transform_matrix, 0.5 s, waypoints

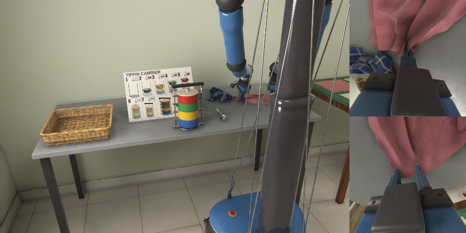R 448 -261 13, 0 0 -100, 87 -50 0, 42. L 520 -69 20, 26 0 -96, -96 1 -26, 2. Base. Camera -1108 702 715, 89 -17 -42, -21 -98 -4
right matrix: 0.497 0.868 0.001 0.448 0.868 -0.497 0.001 -0.261 0.002 0.000 -1.000 0.013; gripper: 0.042
left matrix: -0.010 -0.965 0.262 0.520 -1.000 0.011 0.004 -0.069 -0.007 -0.262 -0.965 0.020; gripper: 0.002
base: 0.000 0.000 0.000

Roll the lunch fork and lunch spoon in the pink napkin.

right matrix: 0.497 0.868 0.001 0.454 0.868 -0.497 0.001 -0.264 0.002 0.001 -1.000 0.011; gripper: 0.022
left matrix: -0.010 -0.965 0.263 0.521 -1.000 0.012 0.004 -0.069 -0.007 -0.263 -0.965 0.020; gripper: 0.000
